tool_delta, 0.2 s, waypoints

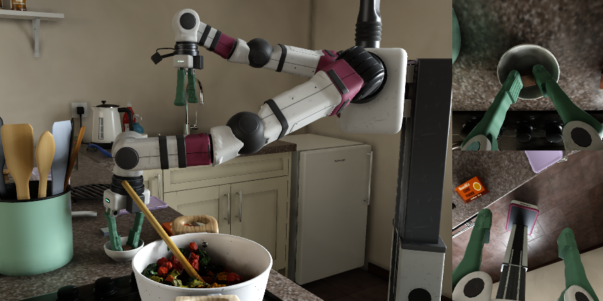R -109 81 1269, 0 100 0, 23 0 97, 100. L -214 367 925, -9 100 3, 74 4 67, 18. Camera 396, 0 17 99, 100 -1 0

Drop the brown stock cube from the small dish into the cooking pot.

R500500500 L500500500500500500498
